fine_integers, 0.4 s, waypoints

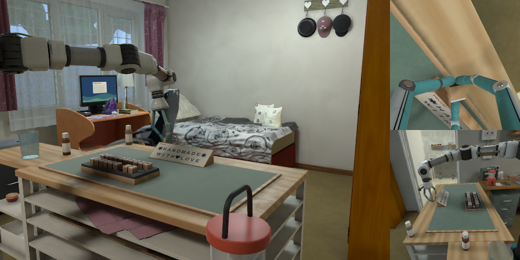R 139 -880 79, -19 -4 -98, -72 -67 17, 21, tips 0 -6 200, 6 4 200, -32 18 202. Base. Camera -1161 23 398, 75 -64 -17, -65 -76 0
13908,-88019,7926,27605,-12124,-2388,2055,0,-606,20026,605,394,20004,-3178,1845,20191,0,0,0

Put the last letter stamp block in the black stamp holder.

18967,-80398,14262,24915,-15026,-2175,589,0,-504,19999,349,426,19935,-2795,1612,20202,0,-8,0
